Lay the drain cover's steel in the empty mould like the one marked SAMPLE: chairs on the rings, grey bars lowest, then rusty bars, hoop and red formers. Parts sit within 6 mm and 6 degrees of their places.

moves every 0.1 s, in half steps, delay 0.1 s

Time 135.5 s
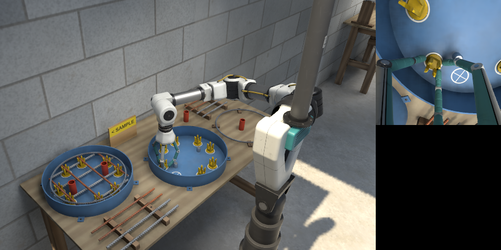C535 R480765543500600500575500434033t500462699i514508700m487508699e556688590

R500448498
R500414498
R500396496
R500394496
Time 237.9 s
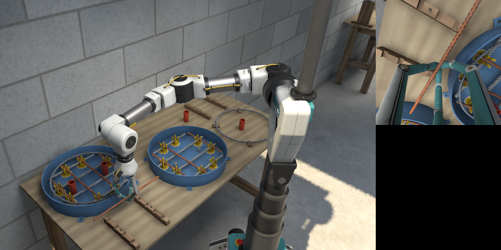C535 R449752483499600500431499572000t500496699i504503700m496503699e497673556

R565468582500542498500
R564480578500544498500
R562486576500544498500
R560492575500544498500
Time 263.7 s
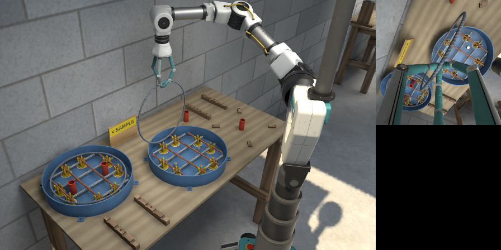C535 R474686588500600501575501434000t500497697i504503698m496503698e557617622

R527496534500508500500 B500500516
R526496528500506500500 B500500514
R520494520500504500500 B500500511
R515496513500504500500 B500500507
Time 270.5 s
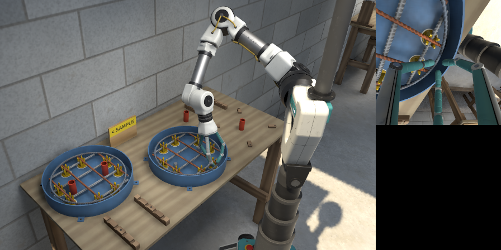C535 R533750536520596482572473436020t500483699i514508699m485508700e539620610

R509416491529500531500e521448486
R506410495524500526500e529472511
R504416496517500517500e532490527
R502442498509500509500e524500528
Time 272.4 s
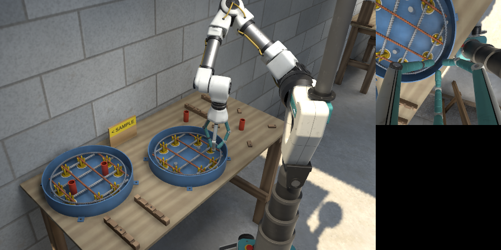C535 R533731536500600500574500433020t500483699i514508699m485508700e544609608

R492494523506500503500e517490510
R489490533508500503500e523482510
R486488541510500505500e529476509
R486486551512500505500e535474511
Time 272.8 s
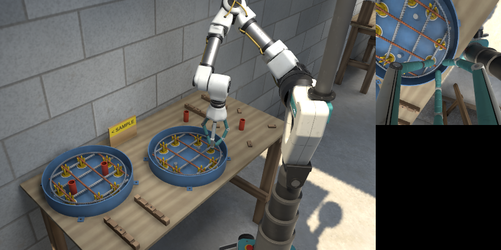C535 R530730542498600504574504433020t500483699i514508699m485508700e548605609

R485484561516500505500e539470511
R484478571518500506500e545466512
R483474579517502508500e551464510
R484470587519502508500e559460511
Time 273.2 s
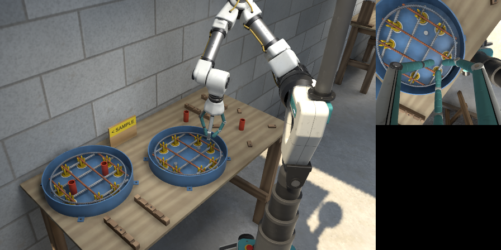C535 R527726555495599513574513434020t500483699i514508699m485508700e555600611

R488466593520502506500e563460511
R491460600522504506500e569462512
R495456604522506504500e575462513
R503452609522506504500e581464511
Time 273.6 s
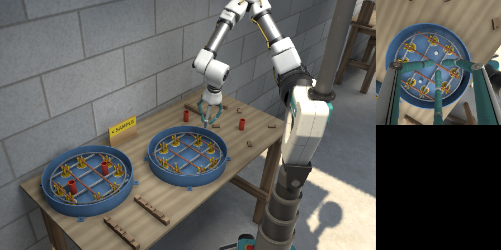C535 R524721571492597523572522434020t500483699i514508699m485508700e564594612

R508450611520506504500e588466510
R514448612520508504500e593468510
R524448613518508502500e597474510
R533448609516510501500e601480511
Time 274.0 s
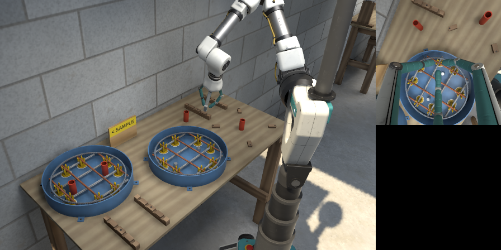C535 R526712592491593534569531434020t500483699i514508699m485508700e579588614

R541448608514510499500e605486511
R549452603512510499500e607494511
R556458597510510497500e607504511
R563464590506512497500e609510511
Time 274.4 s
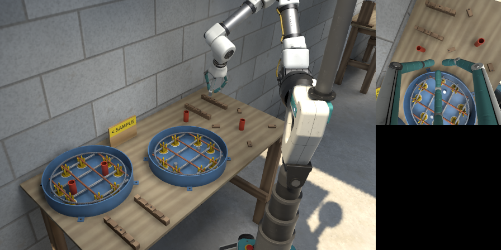C535 R533704612493591541565536433020t500483699i514508699m485508700e598585616

R569472582504512496500e607518511
R572478574500510496500e607526513
R577488565498508496500e605534513
R575496557494508495500e601542513
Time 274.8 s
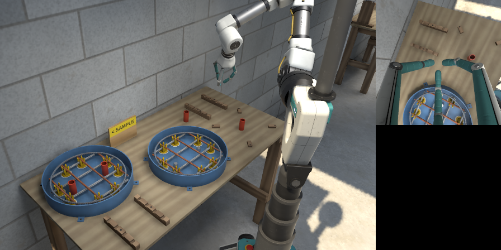C535 R547699629498591542561535429020t500483699i514508699m485508700e623589619

R576506547492506495500e597548512
R571514536490504495500e591554512
R568522528488502495500e585560513
R565528518486502497500e579564511
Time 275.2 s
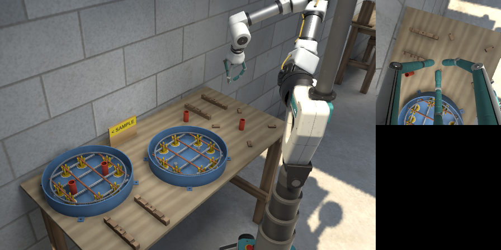C535 R558701636501593538560530426020t500483699i514508699m485508700e636595620

R559532511484500497500e575568511
R554536503482498496500e567570512
R547540496482494496500e559572511
R539542489482492498500e551570508
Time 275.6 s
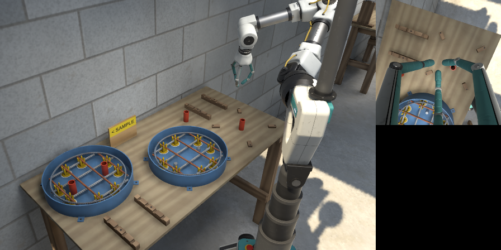C535 R569707637502596528561521423020t500483699i514508699m485508700e650606622

R533542485482492498500e545572510
R526542482482492498500e539570511
R522540480484492499500e531568511
R516540477484490499500e527564508
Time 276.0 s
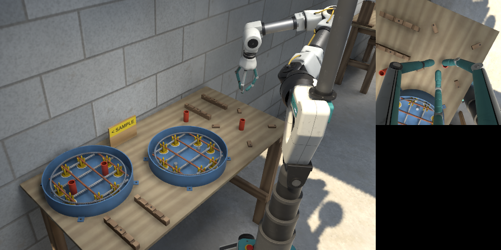C535 R575716635502598517565512425020t500483699i514508699m485508700e658619623

R512536475484490501500e524560506
R508532477486490501500e520556506
R506530476488490501500e516550505
R504526478490490501500e512544505
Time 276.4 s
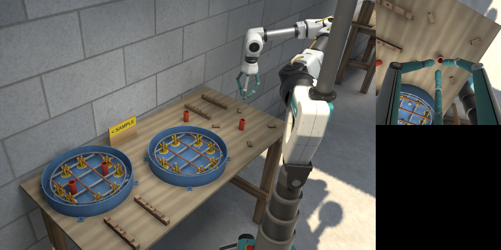C535 R577722630501600508569505428020t500483699i514508699m485508700e663629624

R502522480490490501500e508540505
R502518482492492501500e506532503
R501514484492494499500e502528504
R501510488494496499500e502520502
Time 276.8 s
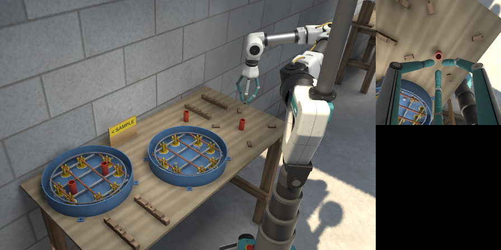C535 R577727627500600502573502432020t500483699i514508699m485508700e665636625

R499506490e502516502
hold
hold
hold
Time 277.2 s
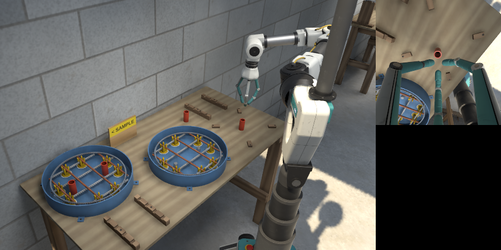C535 R577728625500600500574500433020t500483699i514508699m485508700e665639626

hold
hold
R498498498
R496498498
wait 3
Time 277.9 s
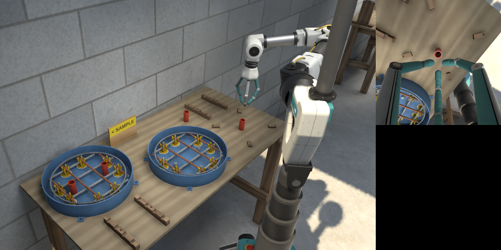C535 R577728625500600500574500433020t500483699i514508699m485508700e665639626

R500516498t500498500i503501500m498502500
R500536498t500492500i507504500m493504500
R500564498t500489500i510506500m491506500
R500578498e485512515
R500580496e485516517
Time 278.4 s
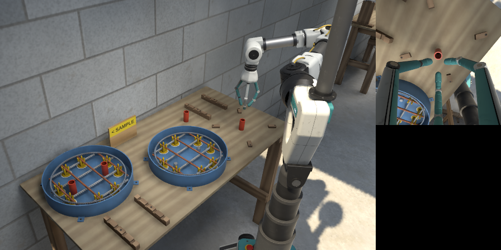C535 R577734625500600500574500433035t500476699i520512700m479512700e663640627

R500568498
R500542496m499500500
hold
R500502496
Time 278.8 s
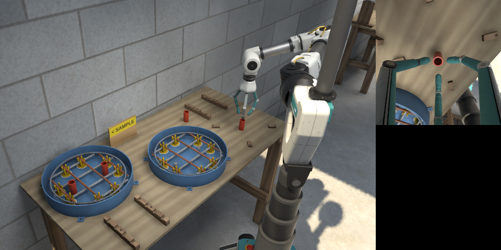C535 R577747625500600500574500433044t500472699i525514700m476514700e660642630

hold
hold
R498522498
R498544498
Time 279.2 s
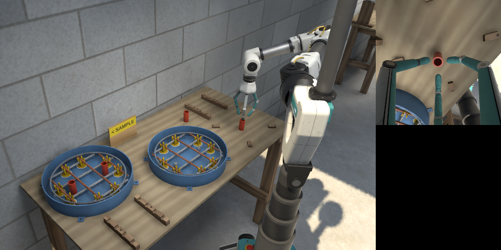C535 R577747625500600500574500433044t500472699i525514700m475514700e660642630

R498554500
R498548500
R500530498
R500512496500500502500
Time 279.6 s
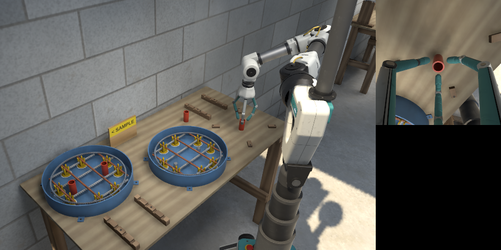C535 R577756626500600500574500433044t500472699i525514700m475514700e656643633

hold
hold
hold
R498498498t500502500i498498500m503498500
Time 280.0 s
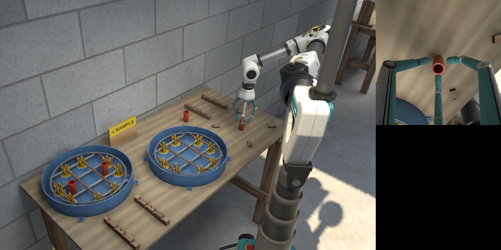C535 R577757625499600500574500433044t500472699i525514700m475514700e656643632

Rt500504500i496497500m505497500
Rt500504500i496497500
Rt500504500i496498500m505497500
Rt500504500i495498500m505497500
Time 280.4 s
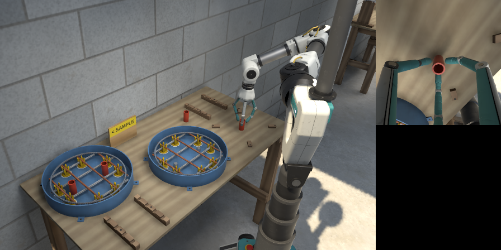C535 R577757625499600500574500433034t500476699i521512700m480511700e656643632

Rt500504500i496498500m505497500
Rt500504500i496497500m505497500
Rt500504500i499500500m501500500
Rt500503499i495497498m506497498
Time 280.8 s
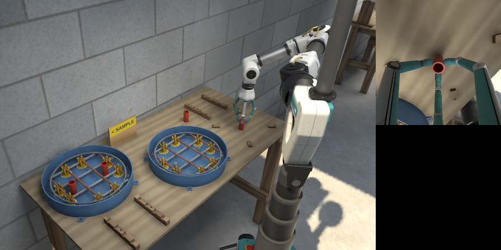C535 R577757625499600500574500433026t500479700i518510700m484509700e656643632

Rt500508497i488493495m512493495
Rt500512496i481489493m518489493
Rt500513496m518490493
R500494498m517491493
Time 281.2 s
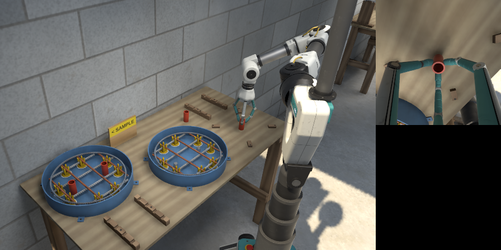C535 R577757625499600500574500433023t500481699i516510699m486507699e656643632

R498476496e513506493
R495452494
R478426478
R461412463
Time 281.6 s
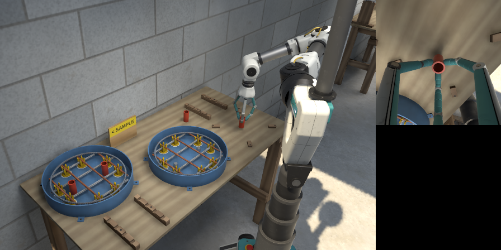C535 R576752625499600500574500433023t500481699i516510699m486507699e658643631

R437416442
R420432429
R407454418e393534557
R401470415e371542557
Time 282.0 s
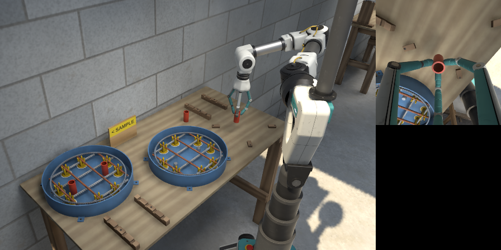C535 R563738613499600500574500433023t500481699i516510699m486507699e646645638

R399482413
R399490411
R399496411
R399500411i483489493m517493494
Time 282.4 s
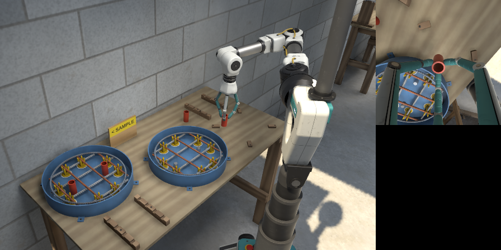C535 R547736600500600500574500433023t500481699i516510699m486507699e626651645

R401506411
R403512411e348532493
R405524414e353532479
R412536422
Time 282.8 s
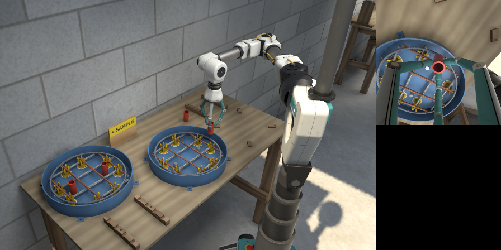C535 R530738585500600500574500433023t500481699i517509699m487508699e596659647

R439550441
R465554465
R487538485
R498518496500498502500
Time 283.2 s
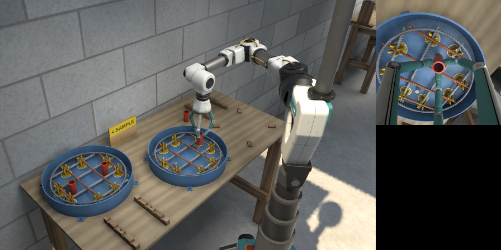C535 R519746575500600500574500433023t500481699i517509699m487508699e577665642

hold
hold
hold
Rm515492494
hold
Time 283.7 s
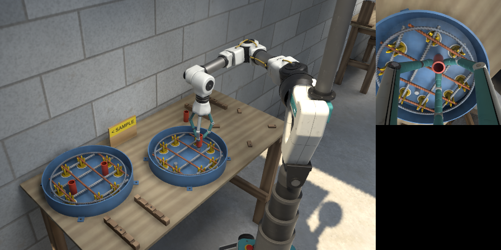C535 R518748575499600500575500433023t500481699i517509699m487508699e576666642

R504498498
hold
hold
hold
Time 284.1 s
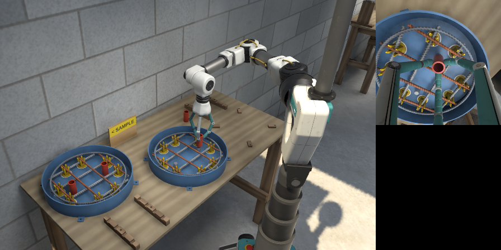C535 R519748575499600500575500433023t500481699i517509699m486508699e577666642

R501506494
R501518494
R501530494
R500534496
R500532496500502500500
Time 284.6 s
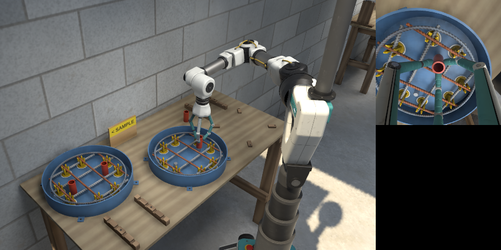C535 R519751575499600500575500433023t500481699i517509699m486508699e576667642

R502526496
R502514498
R502504498
hold
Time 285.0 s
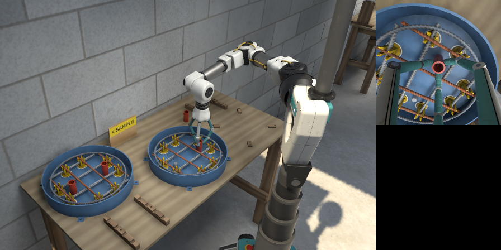C535 R518756575500600500574500433023t500481699i517509699m486508699e576668641

hold
Rt500506498i491495497m508496497
Rt500499500i500500501m500500501
Ri501500500m499500500
Rt500499500i501501500m499501500
Rt500498500i502501499m499501499
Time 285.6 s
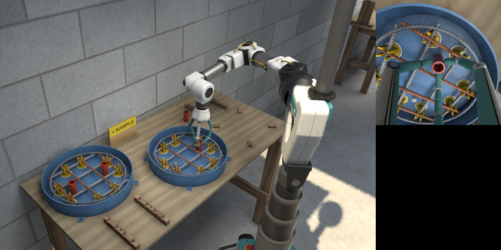C535 R519756575500600500574500433027t500479699i519510700m485509700e576668641

Rt500497500m498501500
Rt500493500i506503500m492505500
Ri505503500m492505500
hold
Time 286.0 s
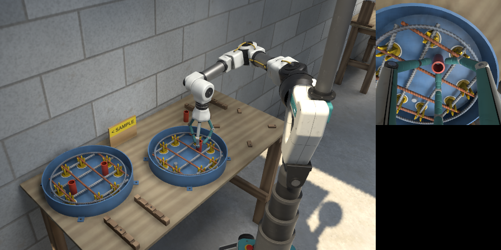C535 R519756575500600500574500433037t500474699i522512699m480512699e576668641

Ri501501500
R502486498
R502466500
R496446518
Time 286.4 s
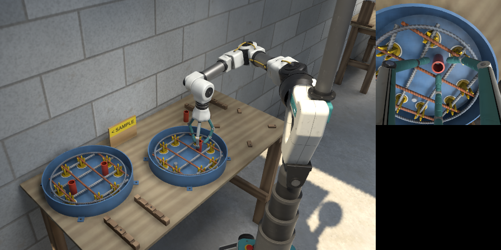C535 R519755575500600500574500433043t500472699i524514699m476514699e576668641

R490438549
R483446581
R477460602
R476476612
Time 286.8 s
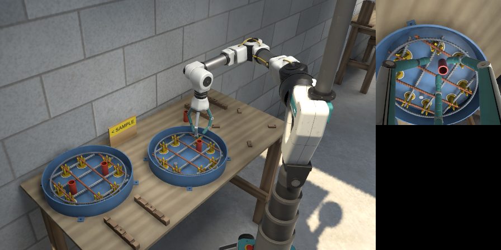C535 R516746584500600500574500433043t500472699i524514699m476514699e581664643

R474486614
R474492616
R474494614
R474496616
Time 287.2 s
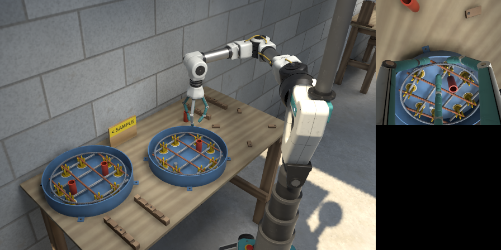C535 R511744608500600499574500433043t500472699i524514699m476514699e591661646

R474498614
R476500616502500500500
R476502614
R479508603
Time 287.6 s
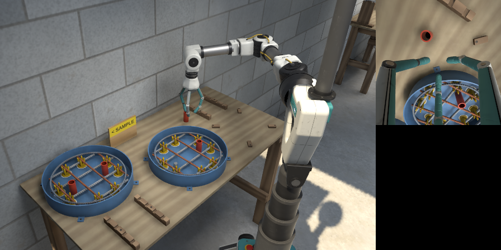C535 R506744626500600499574499433043t500472699i524514699m476514699e593661646

R483516581e490500499
R487518553e490498499
R494510526
hold
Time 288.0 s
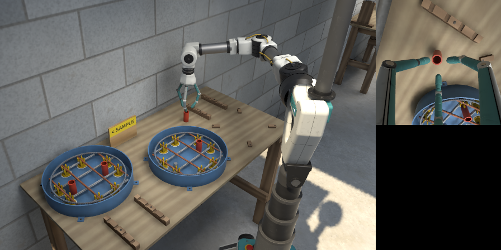C535 R503747640500600499574499433043t500472699i524514699m476514699e591661646

R502498498
hold
hold
R502520498
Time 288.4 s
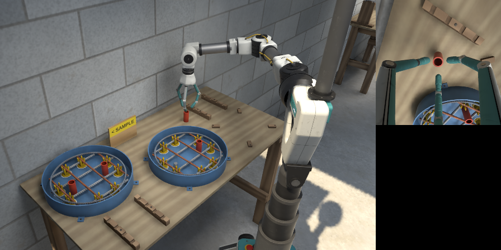C535 R503747641500600500574500433043t500472699i524514699m476514699e591661646

R502542498
R502554498
R500548498
R500528498
